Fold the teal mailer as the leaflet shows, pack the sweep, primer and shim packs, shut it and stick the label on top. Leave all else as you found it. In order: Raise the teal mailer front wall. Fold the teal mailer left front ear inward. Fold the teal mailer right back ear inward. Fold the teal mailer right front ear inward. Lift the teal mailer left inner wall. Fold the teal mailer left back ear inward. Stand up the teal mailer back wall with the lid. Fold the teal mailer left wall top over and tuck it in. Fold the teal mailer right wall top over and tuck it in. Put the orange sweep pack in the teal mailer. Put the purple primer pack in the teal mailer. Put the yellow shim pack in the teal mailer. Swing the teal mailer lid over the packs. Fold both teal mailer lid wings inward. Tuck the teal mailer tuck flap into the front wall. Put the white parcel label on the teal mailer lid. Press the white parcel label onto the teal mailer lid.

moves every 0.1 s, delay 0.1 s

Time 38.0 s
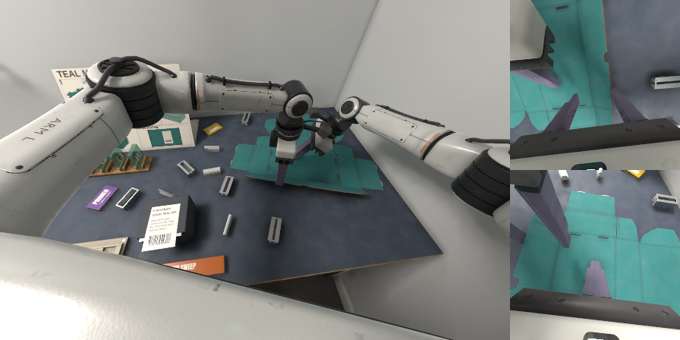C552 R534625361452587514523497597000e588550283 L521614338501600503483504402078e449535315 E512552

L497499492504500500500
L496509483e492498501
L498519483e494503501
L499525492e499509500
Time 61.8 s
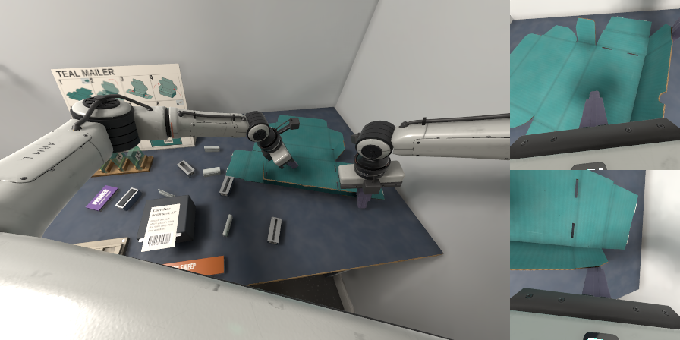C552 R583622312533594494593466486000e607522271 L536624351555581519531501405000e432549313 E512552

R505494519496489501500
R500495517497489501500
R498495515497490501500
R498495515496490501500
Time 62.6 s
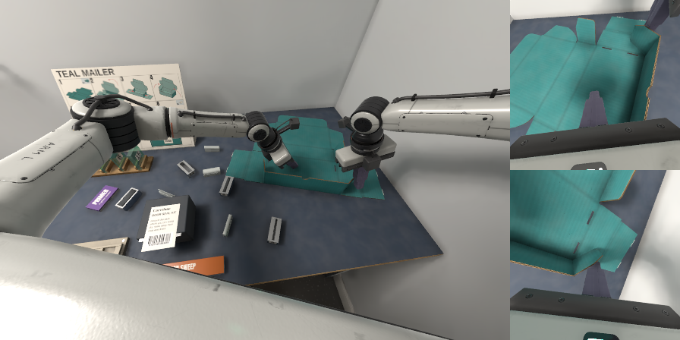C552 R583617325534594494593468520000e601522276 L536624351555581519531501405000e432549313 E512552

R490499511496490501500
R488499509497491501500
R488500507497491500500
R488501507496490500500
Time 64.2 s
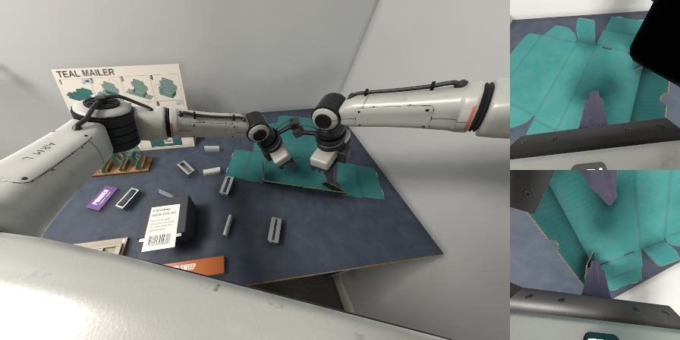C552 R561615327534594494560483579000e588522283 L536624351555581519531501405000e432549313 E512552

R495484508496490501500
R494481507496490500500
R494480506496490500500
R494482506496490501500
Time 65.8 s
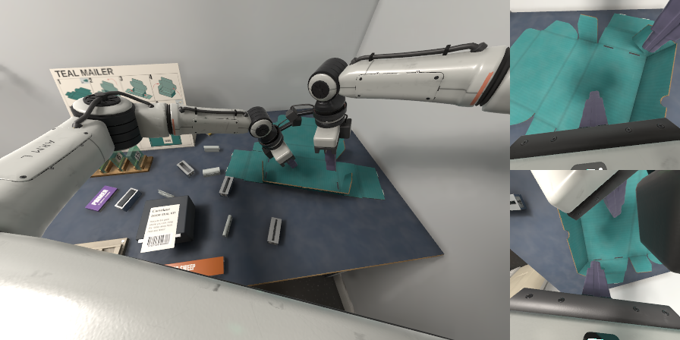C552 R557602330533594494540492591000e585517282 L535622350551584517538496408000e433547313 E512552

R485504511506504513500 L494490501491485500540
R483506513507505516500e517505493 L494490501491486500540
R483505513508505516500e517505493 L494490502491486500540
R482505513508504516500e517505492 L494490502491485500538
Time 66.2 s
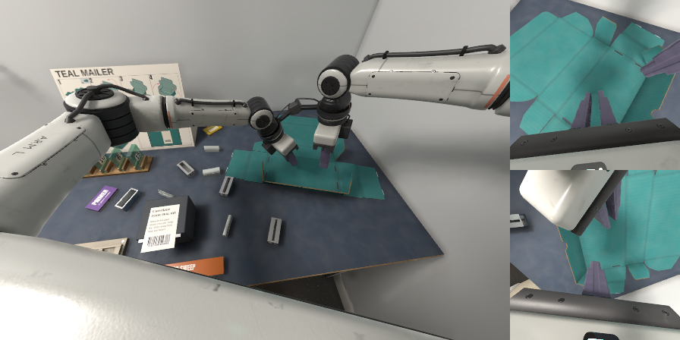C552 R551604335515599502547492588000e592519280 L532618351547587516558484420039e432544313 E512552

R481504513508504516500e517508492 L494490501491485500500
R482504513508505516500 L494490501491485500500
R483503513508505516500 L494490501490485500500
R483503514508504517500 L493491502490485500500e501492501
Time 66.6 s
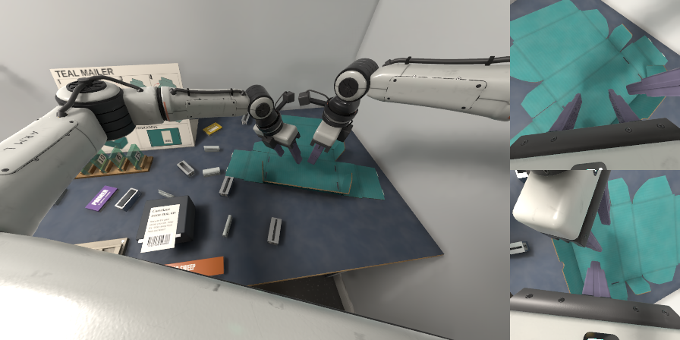C552 R543605340491599514555494583000e599524276 L530613352544589515574473439066e431542314 E512552

R483504514508504517500 L493491501491486500500e500491501
R484505513508505516500 L492492501491486500500
R484507513508505515500 L492491501491485500500
R484521512505503510500 L496488499491486499500
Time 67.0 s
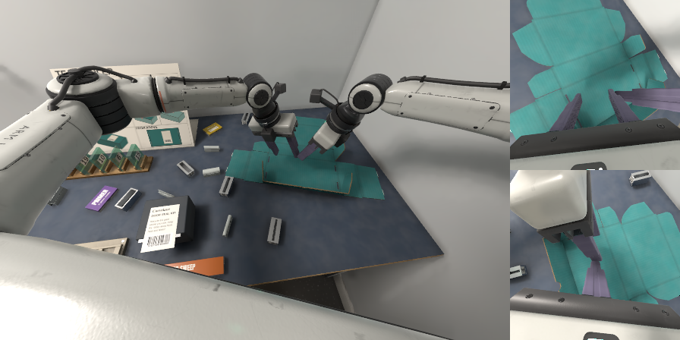C552 R536606346471592525561498579000e604529273 L526610353540591512585468459065e431539314 E512552

R485536510502501505500 L497484497491487498500
R490547506e487521510 L493476496492491498500
R493546502 L481473498493496501500e489485500
R499525501 L460487503493499507500
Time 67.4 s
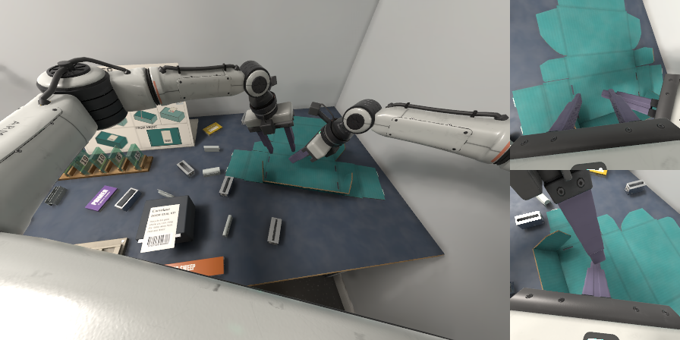C552 R531619350462587530563501577000e602539275 L519603353535593508593467483066e428534314 E512552

R501514499 L452490504494501510500
R501511497 L449496504494502511500
R501511496 L449502504495502511500
R501512495 L454514503497502510500e487498497
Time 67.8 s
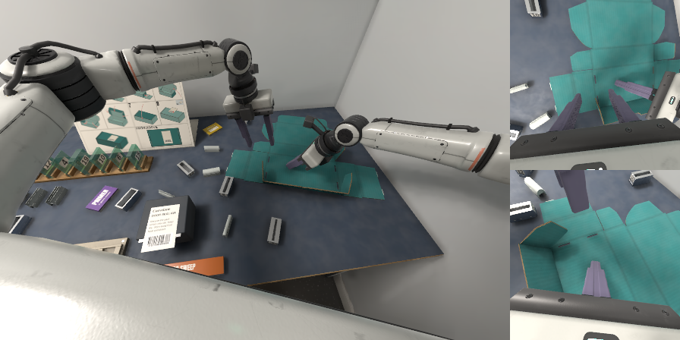C552 R531624350462587531564500577000e602541275 L498600355521598499597479485066e421532313 E512552

L461523502500501508500
L472525500501500506500
L480522499501500505500
L490513500500500503500
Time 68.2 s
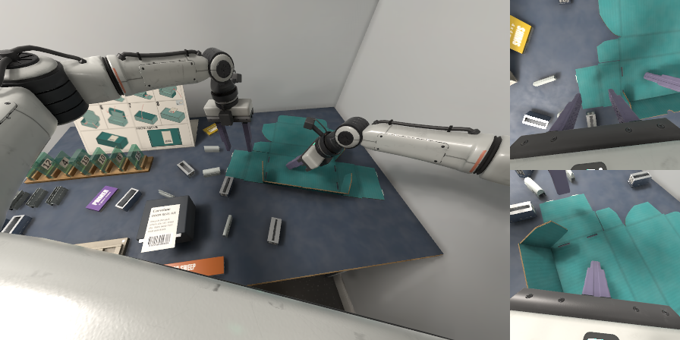C552 R531625350462587532564499577000e603541275 L483610355510599499598490484066e416534311 E512552

L497504501
hold
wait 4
L501500500
hold
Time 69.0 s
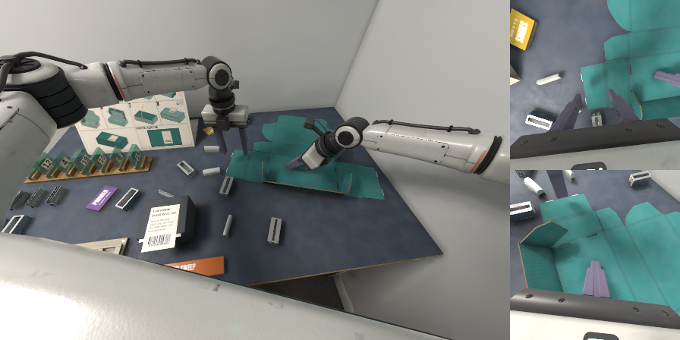C552 R531625350462587532564499577000e603541275 L481611355509600499598491484066e416534311 E512552

L500500501
hold
hold
R501516495 L499521502
R501520494 L498540502
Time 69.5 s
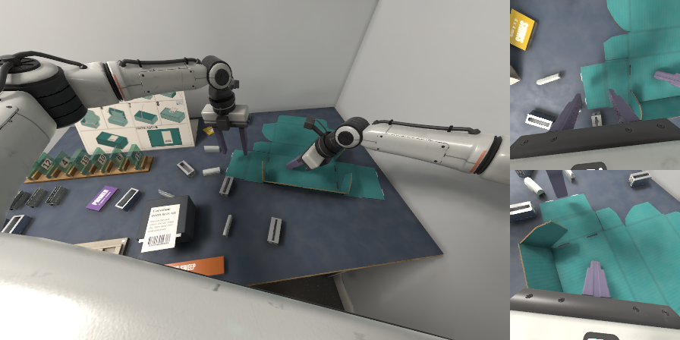C552 R531625350462586532564499577000e603541275 L481612355509600499598491484066e416536311 E512552

R501521494 L499539502500501500500
L501526503e503509500
L501514502
hold
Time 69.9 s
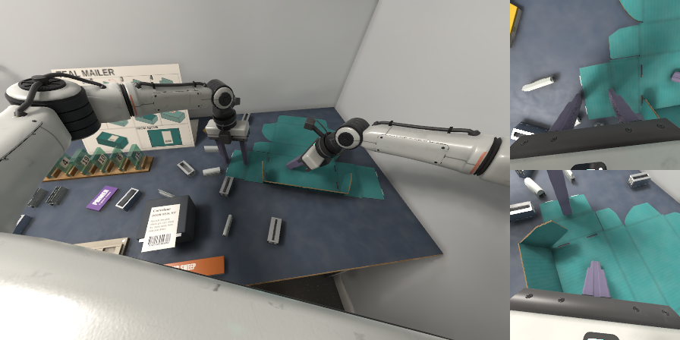C552 R531624351461586533564499577000e603542275 L481626356508600499598492483066e418541312 E512552

L503504501
L506504500
L509504500
L511504499
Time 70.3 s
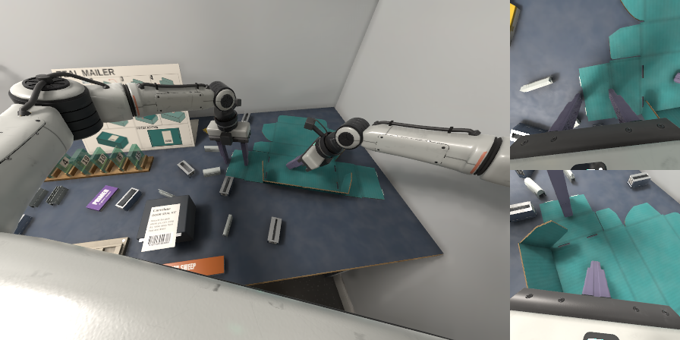C552 R531624351461586533564499577000e603542275 L481626356507600499598493483067e419541313 E512552

L510503499
L508502499
L506498500
L507493499
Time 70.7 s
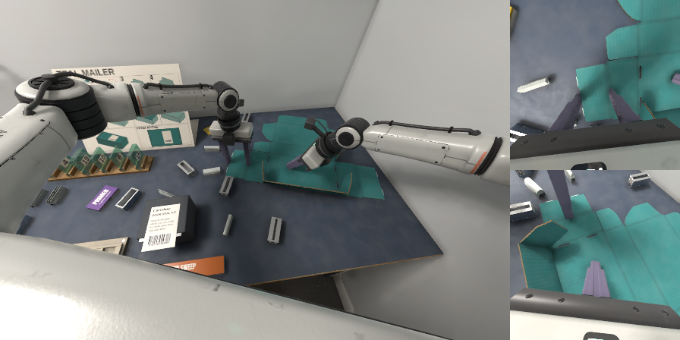C552 R531624351461586533564499577000e603541275 L483626355507600499598493483067e420540313 E512552

L509486499
L512481499
L516480498
L517481498
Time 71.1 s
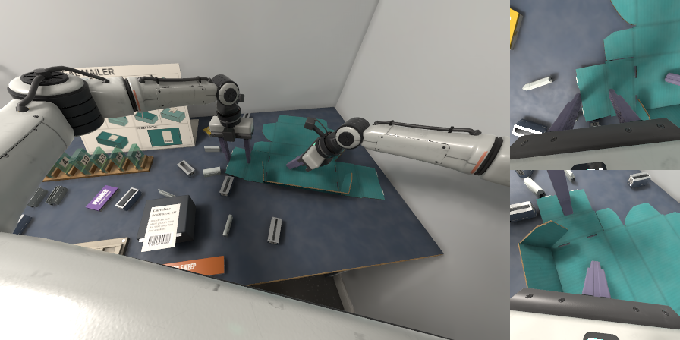C552 R531624351462586533564499577000e603541275 L484620355507600500598493483067e420538313 E512552

L507487499499500495500
L494495502498500492500
L485507504498500493500e479504494
L486517504499500494500e482507494
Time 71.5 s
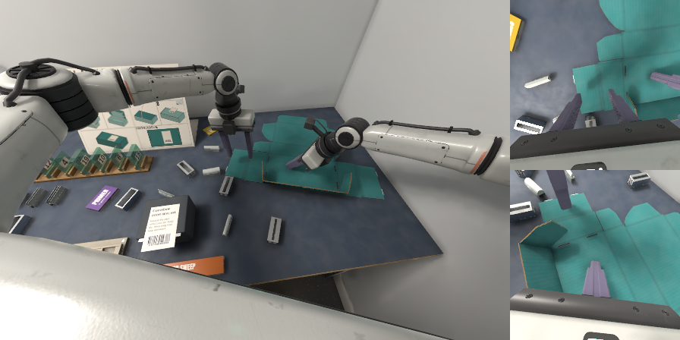C552 R531624351461586533564499577000e603542275 L484614355513599498598487483066e415537311 E512552

L493523503499500497500
L500523501
L508515500
L511505500500500499500
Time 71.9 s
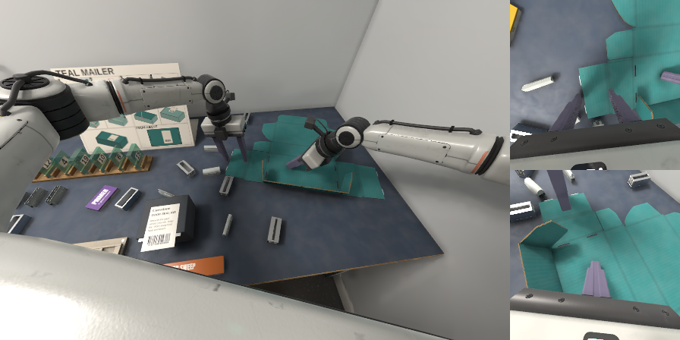C552 R531624350461586533564499577000e603541275 L482623355517599497597483483066e414541311 E512552

L510496500499500497500
L511488500499500494500
L514485499499500493500
L517485498499501493483
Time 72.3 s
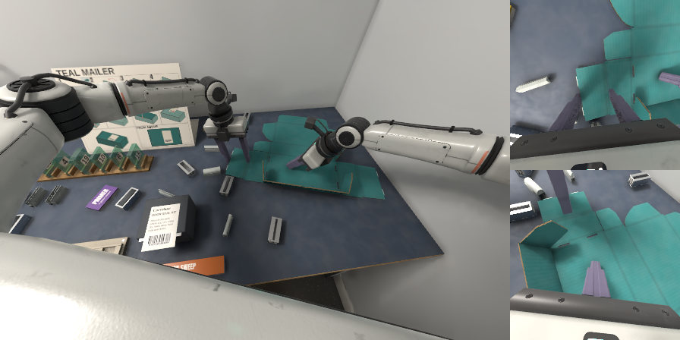C552 R531624351462586533564499577000e603541275 L483620355520598497597480484068e413540310 E512552

L518489498
L518493498499500496476
L524498497500500498500
R500502502500500500510 L488506505500500503500
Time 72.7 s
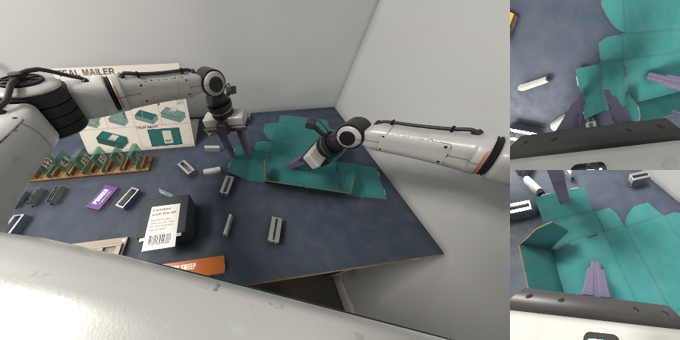C552 R531624350462586533564499577000e603541275 L488615354523597496596476484044e415539311 E512552

R501502502500500500505
R500502502 L489501503
hold
R500503499 L501500500
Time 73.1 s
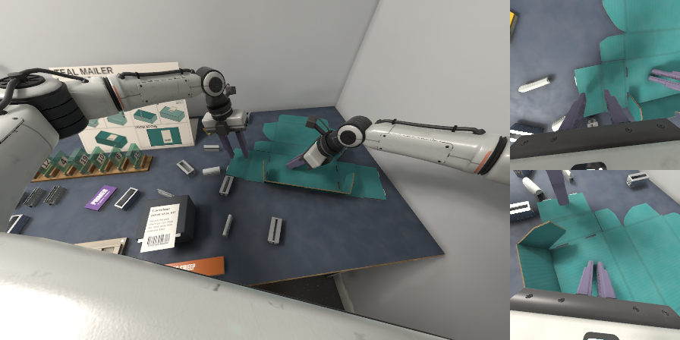C552 R532624351461586533564499577010e604541274 L484616355521598496596478483044e413539310 E512552

hold
hold
hold
hold
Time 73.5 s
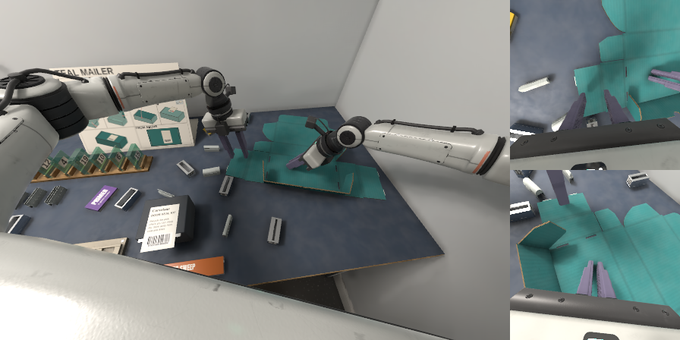C552 R531624350461586533564499577002e603541274 L484616355521598496596478484044e413539310 E512552

hold
L496497500500500499522
L492495500
L491503501
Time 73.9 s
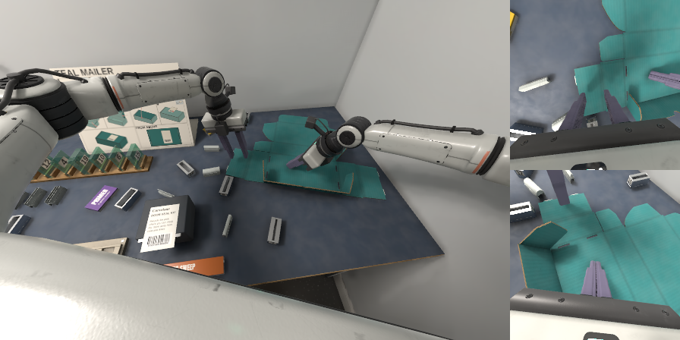C552 R531624350461586533564499577000e603541274 L483615355522597496596478484044e411539309 E512552

L494514501
R501506499 L498521501
R500509498 L501521501
R499512497499500499500 L501513500
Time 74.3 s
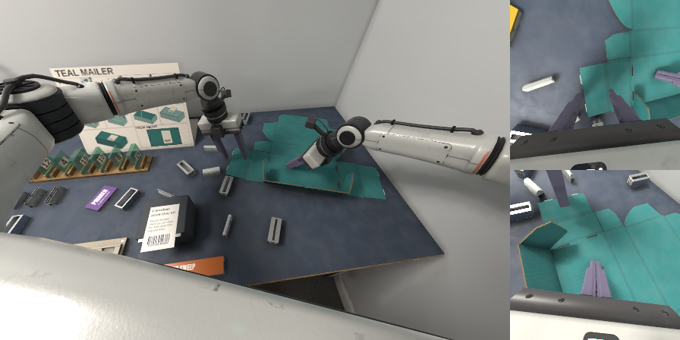C552 R531624351461586534564499577000e603542274 L481621355522597496596478483066e411542309 E512552

R498515496 L500505500
R498516496
hold
hold
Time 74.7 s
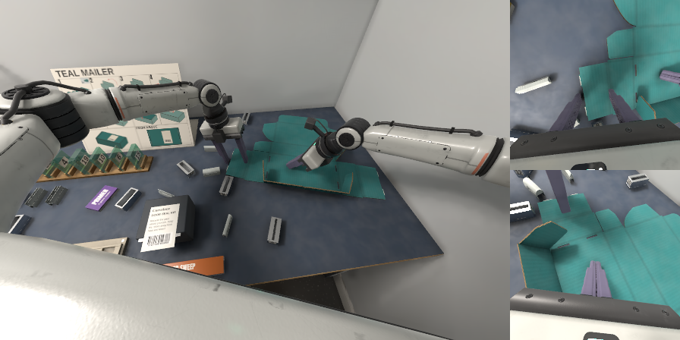C552 R531624351462586535564498577000e603542274 L481623355522597496596478483066e411543309 E512552

hold
hold
L499501502
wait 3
L502503502
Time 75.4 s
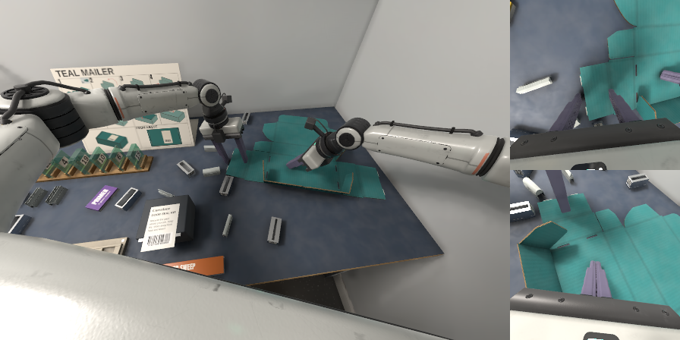C552 R531624351462586535564498577000e603542274 L481623355522597497596478483066e411543309 E512552

L505503502
L508503501
L509502500
L506500500
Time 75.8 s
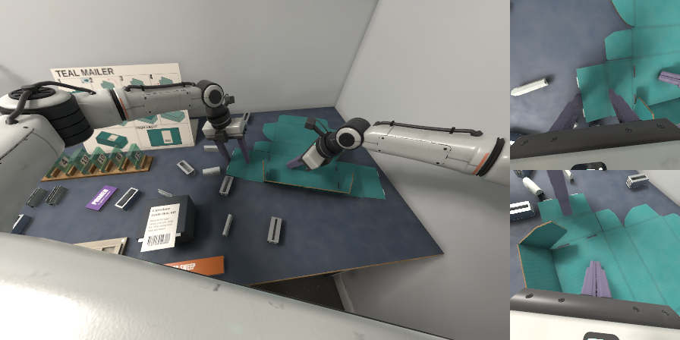C552 R531624351462586535564498577000e603542274 L483624355522598496596478483067e412543310 E512552

L505498500
L505495500499501498500e498495499
L506492500499501497500
L507491500499500496500
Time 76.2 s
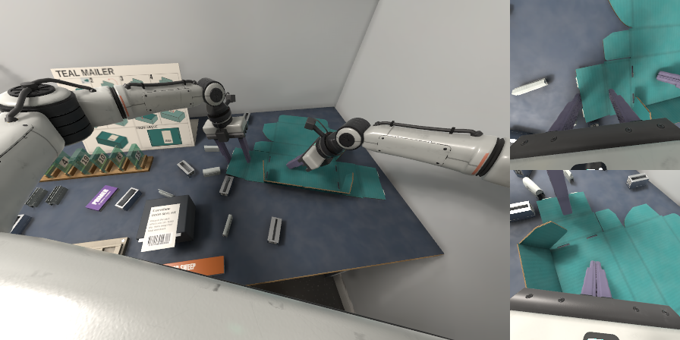C552 R531624351462586535564498577000e603542274 L484622355522597496596478483067e413542310 E512552

L508492500
L508495500
hold
hold
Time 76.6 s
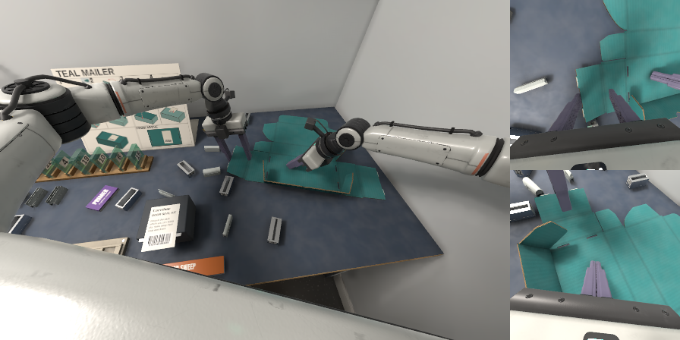C552 R531624351462586535564498577000e603542274 L484619355523597496596476484067e413541310 E512552

hold
L508497499
L510492499500500497491
L510491498
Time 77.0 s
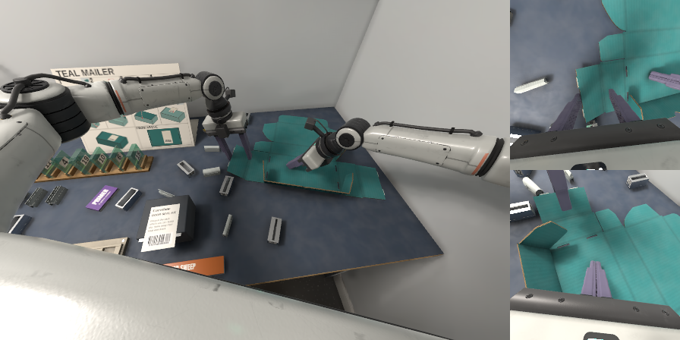C552 R531624351462586535564498577000e603542274 L486617355524597496596476483067e413540310 E512552

L508493499499500498483
L508496499
L509498500500500499494
L513500499500500502500
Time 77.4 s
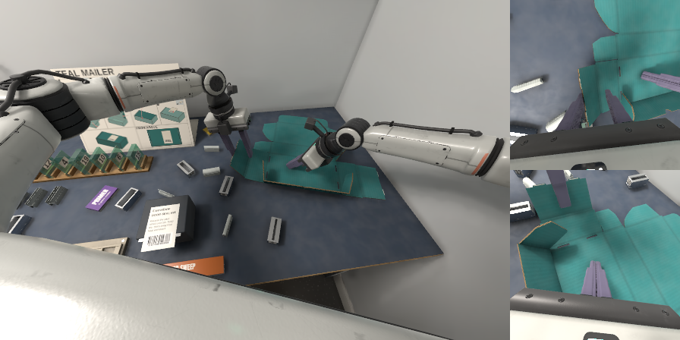C552 R531624351462586535564498577000e603542274 L488614354525597496595475483045e414540311 E512552

L517502498501500505500
L520505497502500509500
L520506497502500511500
L515506498501500509500
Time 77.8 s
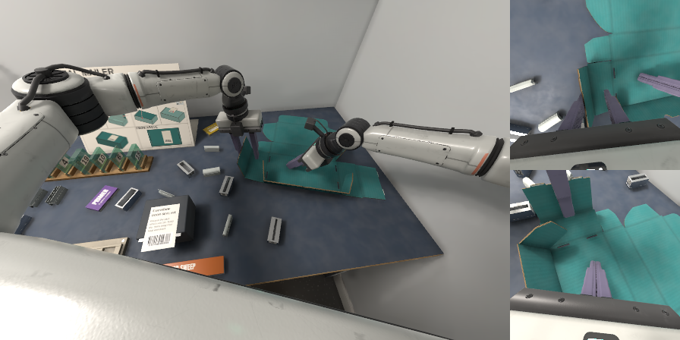C552 R531624351462586535564498577000e603542274 L496615353513599499598487483045e425538314 E512552

L507505500
L496502502499500499500e495497499
L486499504499500496521
L484496504499500496500
